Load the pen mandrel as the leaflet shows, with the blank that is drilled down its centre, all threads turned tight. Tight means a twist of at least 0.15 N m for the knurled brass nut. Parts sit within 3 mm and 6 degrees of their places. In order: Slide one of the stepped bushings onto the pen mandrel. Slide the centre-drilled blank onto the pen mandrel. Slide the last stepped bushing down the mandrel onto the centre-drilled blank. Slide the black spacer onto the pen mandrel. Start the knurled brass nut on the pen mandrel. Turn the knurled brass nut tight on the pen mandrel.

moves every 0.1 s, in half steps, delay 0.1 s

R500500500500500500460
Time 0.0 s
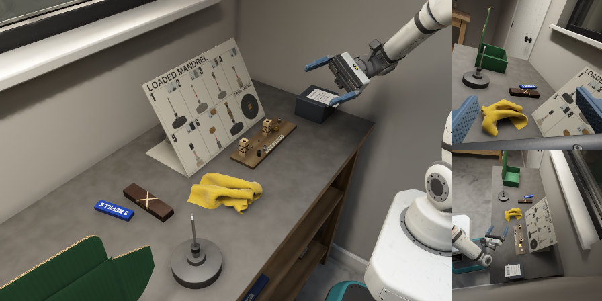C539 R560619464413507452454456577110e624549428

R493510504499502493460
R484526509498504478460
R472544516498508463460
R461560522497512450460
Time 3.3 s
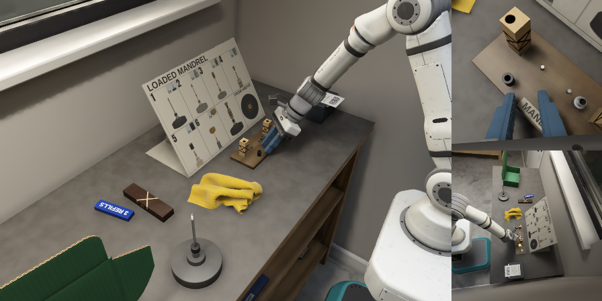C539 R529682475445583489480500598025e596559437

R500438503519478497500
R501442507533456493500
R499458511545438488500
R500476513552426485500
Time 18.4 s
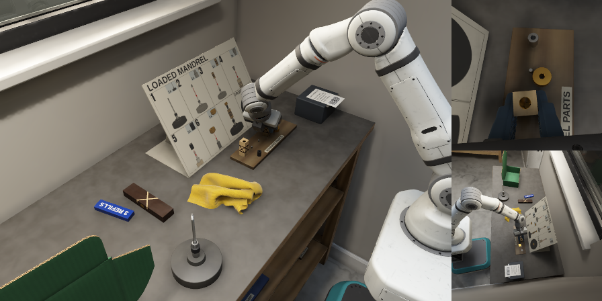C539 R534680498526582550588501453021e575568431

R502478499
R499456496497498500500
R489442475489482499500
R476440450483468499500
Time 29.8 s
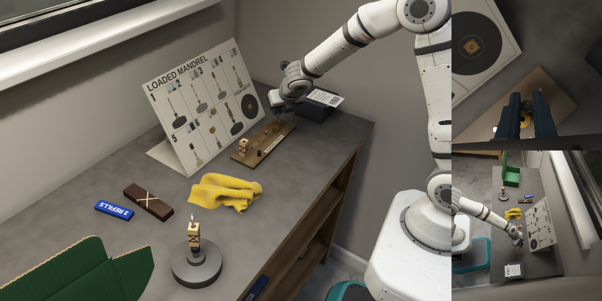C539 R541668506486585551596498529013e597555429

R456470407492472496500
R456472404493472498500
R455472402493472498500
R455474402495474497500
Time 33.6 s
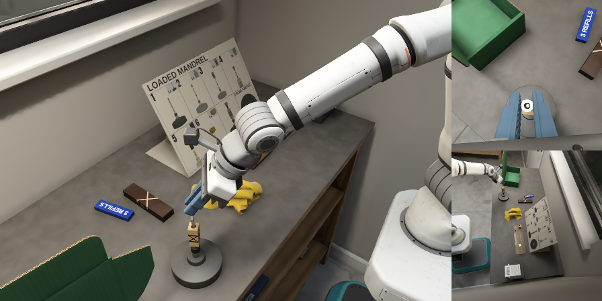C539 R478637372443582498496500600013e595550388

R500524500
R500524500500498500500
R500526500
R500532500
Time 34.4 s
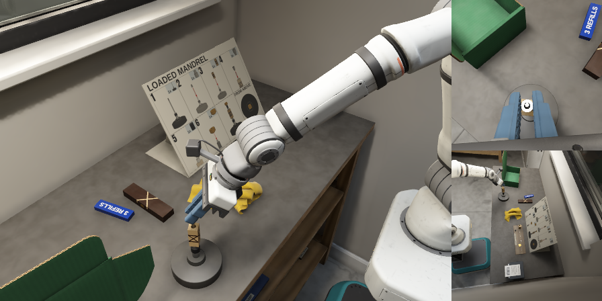C539 R478643372442582497495500600013e592551388

R500518500
R500530500
R500542500
R500544500
R500534500
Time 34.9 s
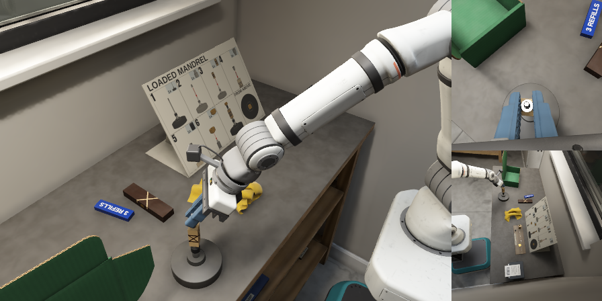C539 R478647372442582497495500600013e591551388

R500516500
R500502500
R500500500
hold
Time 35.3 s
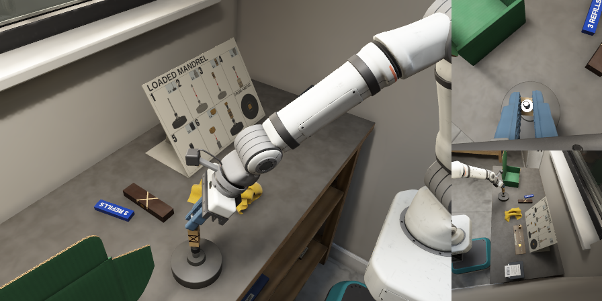C539 R478648372443582497495500600013e590552387

hold
R500500500500500500517
hold
hold
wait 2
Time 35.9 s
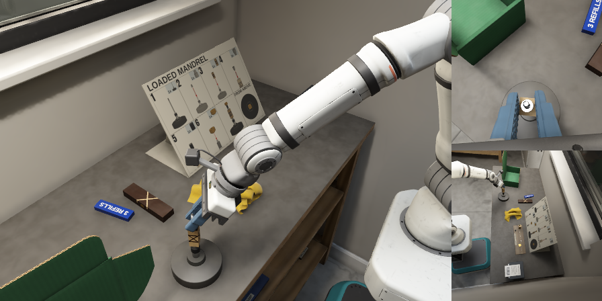C539 R478648372443582497495500600022e590552387

hold
R513496500499502498500
R534492503499504498500
R555490516500512497500
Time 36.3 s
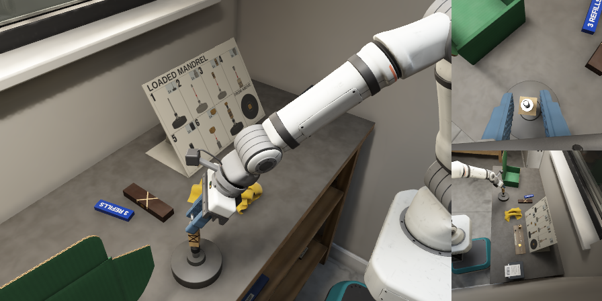C539 R479648372444583497496500600030e591552387

R569492539498524494500
R566500562496530493500
R551510585498532491500
R540516597499530493500
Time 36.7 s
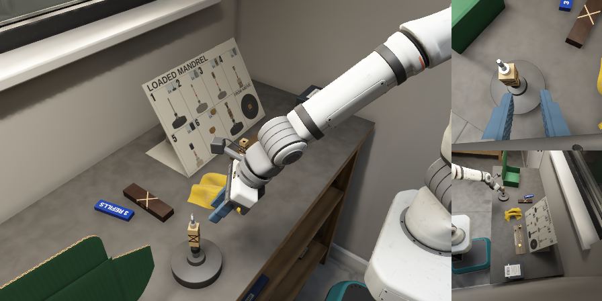C539 R492647380447585504511502599030e601548390

R535518601500530494500
R535518601500530494500
R532518601500532494500
R534518602500532497500
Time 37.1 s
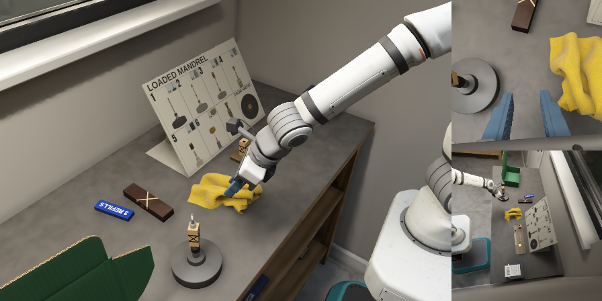C539 R501651401453587515533502594030e604547394

R534518602502530499500
R535520601504530499500
R532522601504532499500
R532522601503532500500
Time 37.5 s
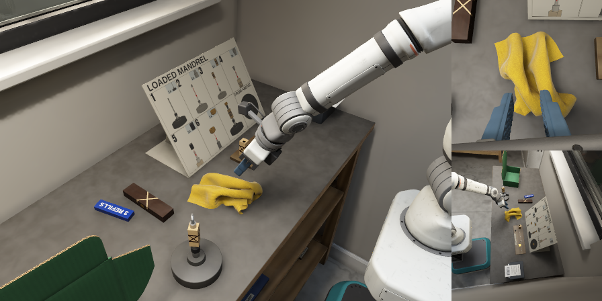C539 R508655424459588526554501584030e605547398

R532522601504530502500
R534524599505530503500
R534526599505530503500
R531526596505530503500
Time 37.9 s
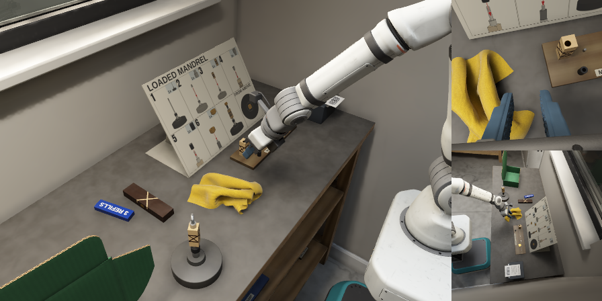C539 R516660445465586537572500569030e602548403

R529524593505528503500
R526520580505524503500
R520516561504518505500
R512510537503512503500
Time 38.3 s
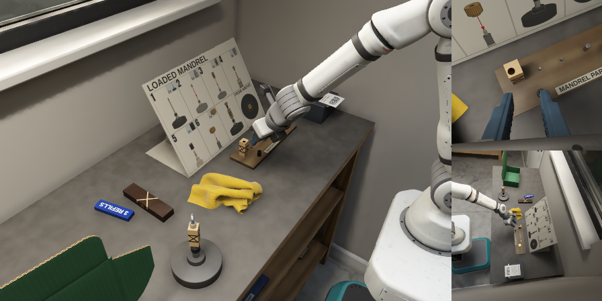C539 R522666465472584546585500553030e598550410

R504504515
hold
hold
R499520498
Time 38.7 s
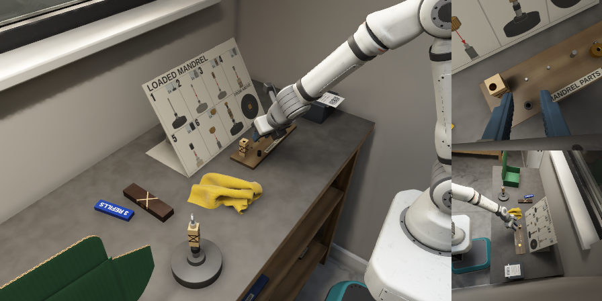C539 R524667470473583548588500548030e597551412

R497542500
R497554500
R499554498
R502542499
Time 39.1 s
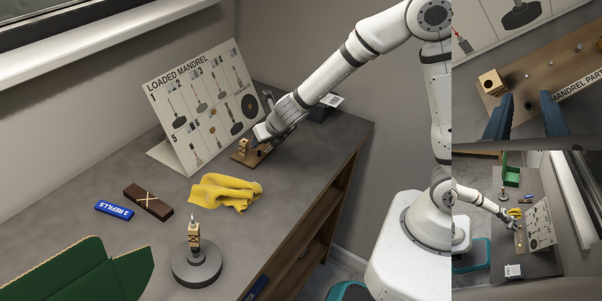C539 R523675470473583548588500548030e591553415

R500530500
R500516500
hold
hold
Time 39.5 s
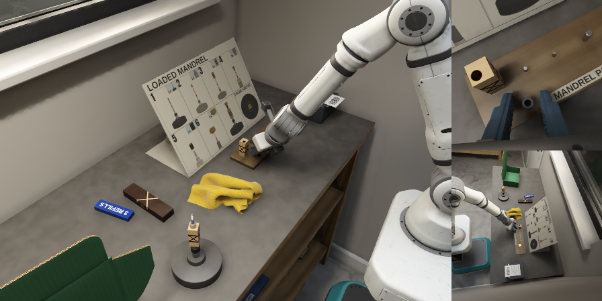C539 R523682470473583548588500548030e586556417

hold
hold
R500500500500500500470
hold
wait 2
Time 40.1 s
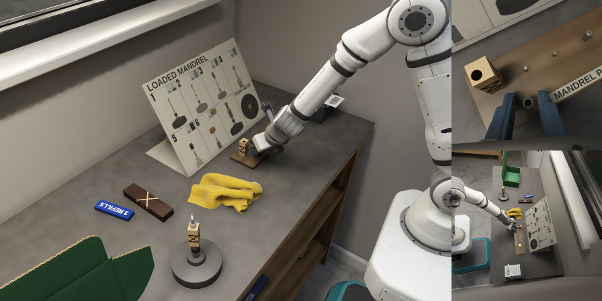C539 R523682470473583548588500548021e586556417

hold
hold
R500488500
R500466497500496500500
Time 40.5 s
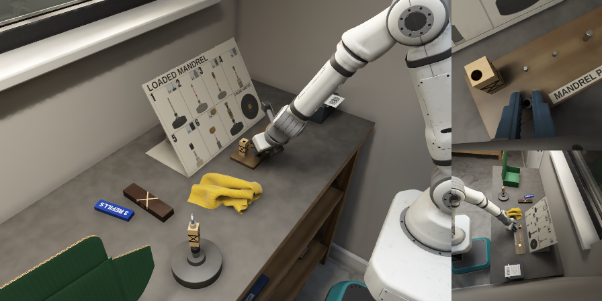C539 R523682470473583548588500548012e586556417

R493446482499488498500
R481438456496480495500
R468440430495472494500
R460448416495470494500
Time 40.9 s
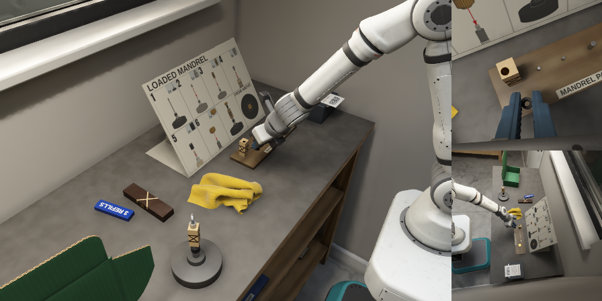C539 R521670464470585544582499557012e593552412

R459454411496470495500
R457456408495470497500
R458458407496470498500
R458460407496470498500
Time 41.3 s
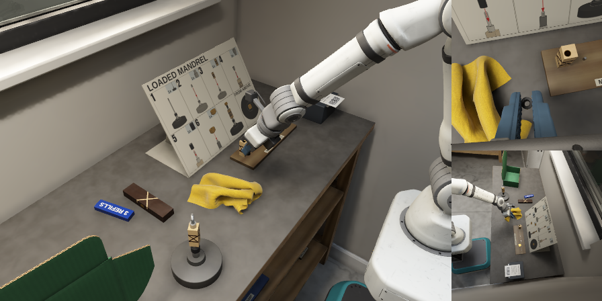C539 R511660444464587534567499574012e600548404

R458458407496470498500
R458458407497470500500
R458458407498470501500
R457458408498470501500
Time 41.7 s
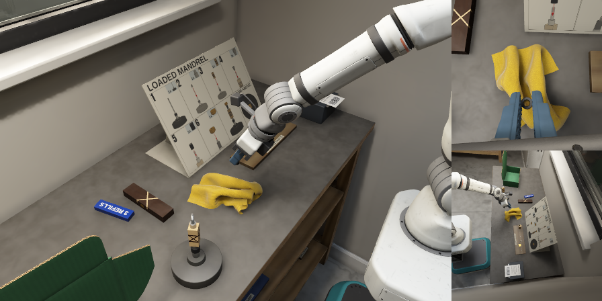C539 R502650423458588523549500587012e603547399

R458460410498470501500
R459462411498472504500
R459462411498472504500
R459464411501472504500
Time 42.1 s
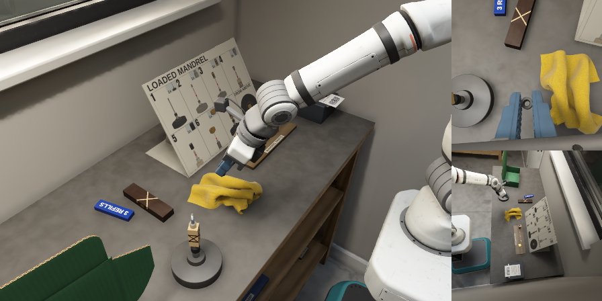C539 R493642404452587513528501596012e604547395

R461466413501472504500
R462468414500474506500
R463476419500476506500
R464490420501476507500
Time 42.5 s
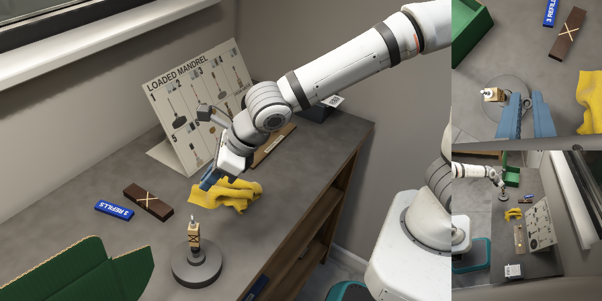C539 R485634384448585504508501600012e601548392

R470506434501480507500
R480518457501488504500
R490520479500494503500
hold
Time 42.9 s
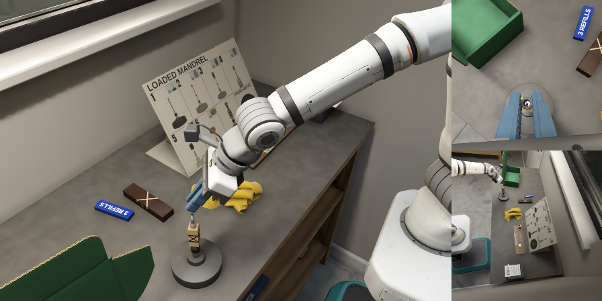C539 R479636372445583498496500600012e596549389

hold
hold
hold
R500504500
R499508498
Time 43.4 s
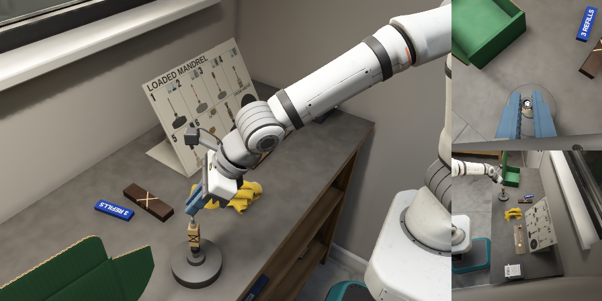C539 R479637372444583497496500600012e595550388

R499516498
R500522500
R501526502
R500530500
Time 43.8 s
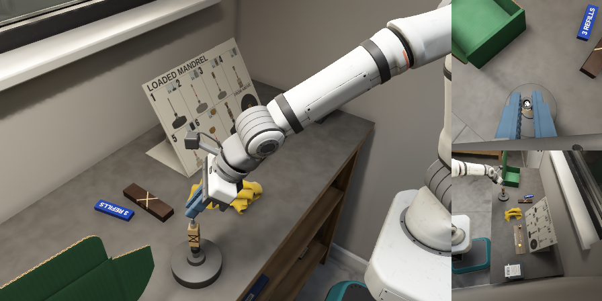C539 R479640372444583497496500600012e594550388

R500524500
R500522500
R500510500
hold
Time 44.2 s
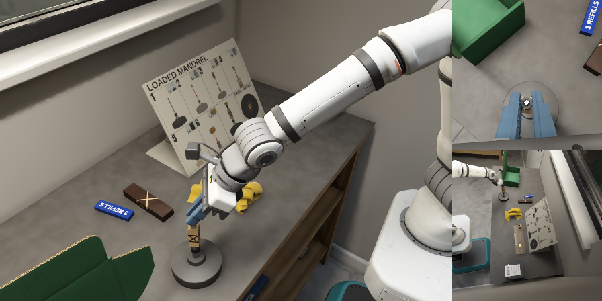C539 R479645372444583497496500600012e592551388

hold
R500502500500500497521
hold
hold
hold
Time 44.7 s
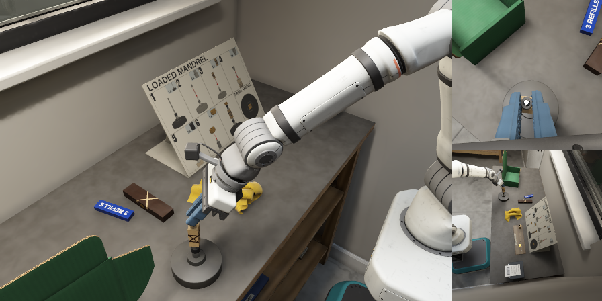C539 R479645372445583497496500600012e591551388

hold
hold
R513496500
R533492501
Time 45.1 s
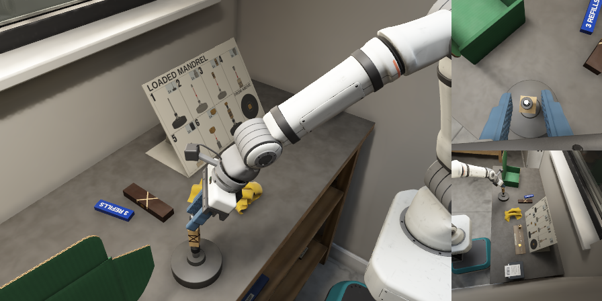C539 R479646372445583497496500600033e591551388

R556488513497504500500
R571492537493512495500
R568502563489520491500
R554512583487528488500
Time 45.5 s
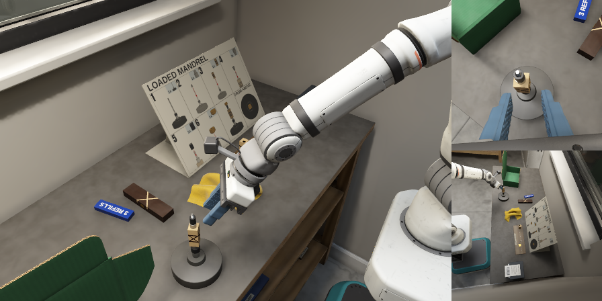C539 R490644375446584498500503600033e601548390

R541518596486534483500
R540520600486534483500
R540520600487534485500
R540522600488534486500
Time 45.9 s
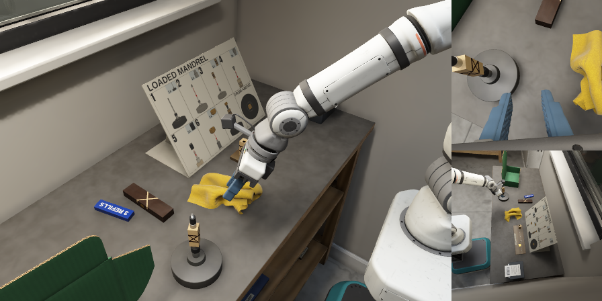C539 R500647395455589500523512596033e606546395

R538522601490534485500
R538520601490534485500
R537520600491532486500
R537520600494528487500
